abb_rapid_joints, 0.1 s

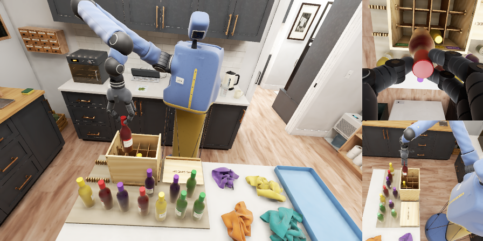R joints 133 32 -119 110 -72 32 54, 704 -153 504, 0 2 -100, -35 94 2, 16, tips 0 -23 175, 15 17 178, -15 14 178. Torso joints 856. Base. Camera 1250 305 1016, -77 -22 -59, -34 94 9
MoveAbsJ [133.0,32.1,-119.4,110.4,-72.2,31.9,54.0], vmax, fine, tool0;
g_MoveTo 15.8;
Set_thumb [0.0,-22.8,175.5];
Set_index [15.2,17.1,177.8];
Set_middle [-15.2,13.9,177.6];
Set_torso [856.2];
Set_base [0.0,0.0,0.0];

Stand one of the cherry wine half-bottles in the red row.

MoveAbsJ [130.6,32.2,-120.1,111.3,-70.4,29.2,55.0], vmax, fine, tool0;
g_MoveTo 1.1;
Set_thumb [0.0,5.2,162.5];
Set_index [15.2,-6.1,167.6];
Set_middle [-15.2,-7.8,167.8];
